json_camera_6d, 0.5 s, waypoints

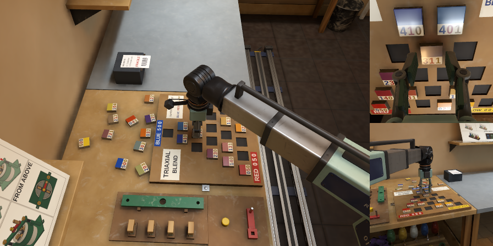R 41 18 981, 0 61 80, 3 -80 61, 42. Base. Camera 842, 0 -60 -80
{"arm": {"position": [0.041, 0.018, 0.981], "rotation": [-0.999, -0.028, 0.017, 0.033, -0.795, 0.605], "gripper": 0.042}, "base": [0.000, 0.000, 0.000]}

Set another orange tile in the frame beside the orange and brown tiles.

{"arm": {"position": [-0.141, 0.011, 0.983], "rotation": [-1.000, 0.006, -0.013, -0.013, -0.796, 0.605], "gripper": 0.042}, "base": [0.000, 0.000, 0.000]}
